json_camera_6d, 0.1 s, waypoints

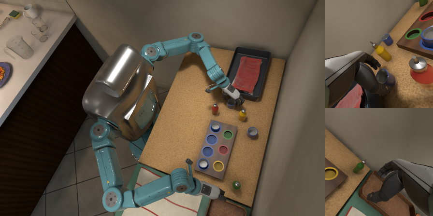R 214 365 923, 25 44 86, 90 22 -37, 64, tips 15 7 124, 21 86 125, 4 86 125. L 394 -37 1207, 23 44 87, -81 -41 42, 66, tips 15 -6 124, 21 -87 126, 4 -88 126. Base. Camera 1984, -21 -43 -88
{"right": {"position": [0.214, 0.365, 0.923], "rotation": [0.357, -0.870, 0.340, 0.900, 0.224, -0.373], "gripper": 0.064, "thumb": [0.015, 0.007, 0.124], "index": [0.021, 0.086, 0.125], "middle": [0.004, 0.086, 0.125]}, "left": {"position": [0.394, -0.037, 1.207], "rotation": [-0.545, 0.796, -0.262, -0.806, -0.413, 0.424], "gripper": 0.066, "thumb": [0.015, -0.006, 0.124], "index": [0.021, -0.087, 0.126], "middle": [0.004, -0.088, 0.126]}, "base": [0.000, 0.000, 0.000]}

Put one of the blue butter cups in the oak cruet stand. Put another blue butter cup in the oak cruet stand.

{"right": {"position": [0.218, 0.373, 0.917], "rotation": [0.365, -0.866, 0.341, 0.896, 0.228, -0.381], "gripper": 0.064, "thumb": [0.015, 0.007, 0.124], "index": [0.021, 0.086, 0.125], "middle": [0.004, 0.087, 0.125]}, "left": {"position": [0.398, -0.032, 1.218], "rotation": [-0.545, 0.797, -0.263, -0.807, -0.411, 0.425], "gripper": 0.066, "thumb": [0.015, -0.007, 0.124], "index": [0.021, -0.087, 0.125], "middle": [0.004, -0.088, 0.126]}, "base": [0.000, 0.000, 0.000]}
